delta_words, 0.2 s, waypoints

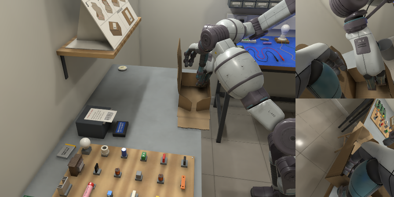R 275 628 1124, -21 96 21, -17 17 -97, 25, tips 22 36 153, 30 81 155, 6 80 154. L 215 521 1053, -13 98 11, 27 14 -95, 84, tips 21 -2 154, 29 -107 155, 6 -105 154. Base. Camera 1467, -1 55 84, 100 1 0

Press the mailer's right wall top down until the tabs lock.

R right 0 close 2t500501500i500498500m500500500 L left 2 down 1 away 13 tipnear 6 cw 7 tipright 2 close 7t500498500i500504500m500505500
